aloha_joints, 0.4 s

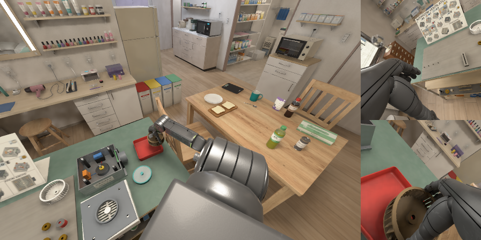R joints 4 40 5 81 31 -54 14, 493 -501 108, -1 0 -100, 93 -36 -1, 81, tips 13 -17 100, 18 93 102, 3 93 103, -11 90 102, -24 87 86. L joints -57 73 75 129 79 -75 23, 384 414 421, 0 0 -100, -100 0 0, 81, tips 13 10 103, 18 -89 104, 3 -90 105, -11 -90 102, -24 -88 86. Torso joints 880. Base. Head -62 42. Camera 91 -74 757, 34 -66 -67, -89 -46 0
[-0.986, 1.280, 1.310, 2.247, 1.381, -1.312, 0.407, 1.00, 0.013, 0.010, 0.103, 0.018, -0.089, 0.104, 0.003, -0.090, 0.105, -0.011, -0.090, 0.102, -0.024, -0.088, 0.086, 0.065, 0.700, 0.088, 1.409, 0.538, -0.943, 0.246, 1.00, 0.013, -0.017, 0.100, 0.018, 0.093, 0.102, 0.003, 0.093, 0.103, -0.011, 0.090, 0.102, -0.024, 0.087, 0.086, 0.880, 0.000, 0.000, 0.000, -1.089, 0.732]

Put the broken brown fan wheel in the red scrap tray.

[-0.986, 1.276, 1.312, 2.250, 1.383, -1.314, 0.405, 1.00, 0.013, 0.010, 0.103, 0.018, -0.089, 0.104, 0.003, -0.090, 0.105, -0.011, -0.090, 0.102, -0.024, -0.088, 0.086, 0.247, 0.617, -0.022, 1.232, 0.464, -0.896, 0.225, 1.00, 0.010, -0.008, 0.102, 0.017, 0.083, 0.105, 0.004, 0.085, 0.104, -0.010, 0.084, 0.104, -0.024, 0.088, 0.086, 0.880, 0.000, 0.000, 0.000, -1.087, 0.732]
